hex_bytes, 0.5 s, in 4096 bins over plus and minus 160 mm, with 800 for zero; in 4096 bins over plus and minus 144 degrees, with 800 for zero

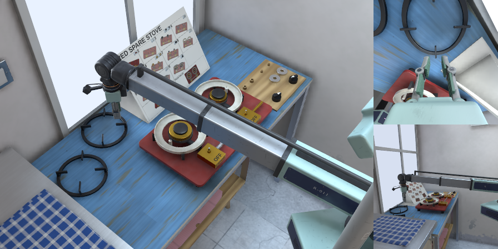R -264 1140 1060, 0 100 0, -9 0 100, 27. Base. Camera 1241, 0 75 66, 100 0 0

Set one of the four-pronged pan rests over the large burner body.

8087F8A3F800800800B80800800800
